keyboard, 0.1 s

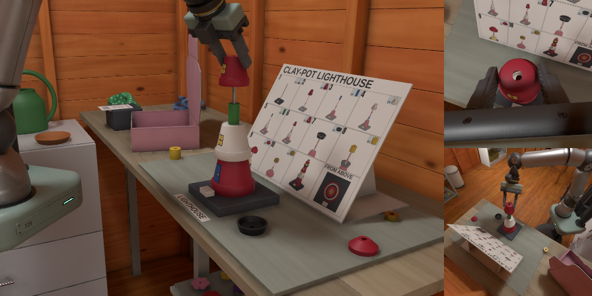R 26 81 879, 39 79 48, 77 0 -64, 48. Base. Camera 392, 0 29 96, 100 -1 0

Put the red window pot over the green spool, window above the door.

> f3 x10
